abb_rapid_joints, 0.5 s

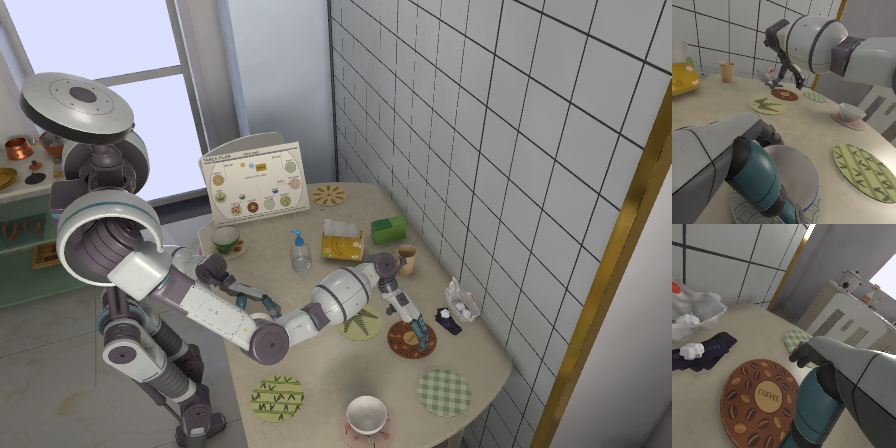R joints 46 18 -32 70 -6 -98 94, 783 -301 47, 1 -1 -100, 25 -97 1, 119, tips 22 -31 142, 29 146 143, 6 145 144. L joints -12 17 -33 125 15 -44 42, 325 -106 54, -7 -69 -72, -100 9 1, 115, tips 24 12 153, 30 -123 155, 6 -124 154. Torso joints 555. Base. Camera 229 -1294 1441, 24 73 -64, 94 -35 -4
T_ROB_R: MoveAbsJ [46.2,17.9,-32.3,70.0,-5.9,-97.9,93.5], vmax, fine, tool0;
T_ROB_R: g_MoveTo 119.0;
T_ROB_R: Set_thumb [22.4,-31.5,142.0];
T_ROB_R: Set_index [29.3,145.6,143.2];
T_ROB_R: Set_middle [6.2,145.4,143.8];
T_ROB_L: MoveAbsJ [-12.0,17.4,-32.6,125.3,15.3,-44.4,41.9], vmax, fine, tool0;
T_ROB_L: g_MoveTo 115.0;
T_ROB_L: Set_thumb [24.4,12.1,152.6];
T_ROB_L: Set_index [30.3,-123.0,154.6];
T_ROB_L: Set_middle [5.9,-123.8,154.1];
Set_torso [555.0];
Set_base [0.0,0.0,0.0];

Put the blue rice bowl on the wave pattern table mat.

T_ROB_R: MoveAbsJ [35.6,21.2,-35.4,94.1,-6.3,-107.7,95.2], vmax, fine, tool0;
T_ROB_R: Set_thumb [21.4,-36.9,137.1];
T_ROB_R: Set_index [29.3,152.5,137.6];
T_ROB_R: Set_middle [6.1,152.9,138.2];
T_ROB_L: MoveAbsJ [-11.4,18.7,-31.1,130.7,16.4,-49.4,43.1], vmax, fine, tool0;
T_ROB_L: g_MoveTo 119.0;
T_ROB_L: Set_thumb [21.6,22.4,147.6];
T_ROB_L: Set_index [30.4,-136.8,150.2];
T_ROB_L: Set_middle [5.9,-136.9,151.1];
Set_base [-0.1,0.2,0.0];
